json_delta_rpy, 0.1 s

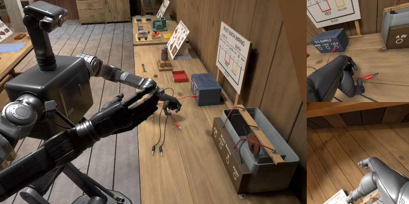R 402 -178 523, 25 96 9, 86 -26 43, 96, tips 15 -12 123, 21 106 124, 4 106 125, -13 107 122, -28 104 102. L 409 374 62, 28 -27 -92, -70 -72 0, 15, tips 17 -25 107, 17 -68 108, 7 -43 74, -10 -40 66, -21 -39 59. Base. Camera 596 -674 840, -23 80 -55, 97 26 -3

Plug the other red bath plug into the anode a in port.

{}
